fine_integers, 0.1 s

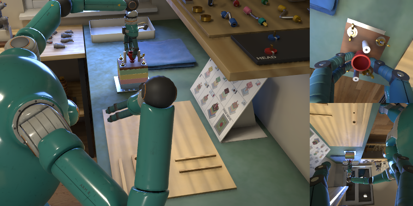R 302 -243 332, 8 76 -64, -100 10 -1, 126, tips 0 -75 146, 12 74 147, -12 74 147. L 564 470 163, -1 -1 -100, 2 -100 1, 28, tips 0 23 145, 12 -22 146, -12 -22 147. Base. Camera -11 -1049 877, 35 78 -52, 91 -42 0
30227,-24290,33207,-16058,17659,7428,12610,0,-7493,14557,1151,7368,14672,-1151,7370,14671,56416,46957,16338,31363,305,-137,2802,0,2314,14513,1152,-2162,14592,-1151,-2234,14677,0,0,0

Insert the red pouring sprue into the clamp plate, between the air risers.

30228,-24292,33195,-16058,17659,7432,12610,0,-7487,14559,1151,7360,14675,-1152,7360,14675,56404,46966,15823,31362,310,-130,1323,0,820,14012,1152,-1166,14291,-1152,-942,14293,-2,28,1
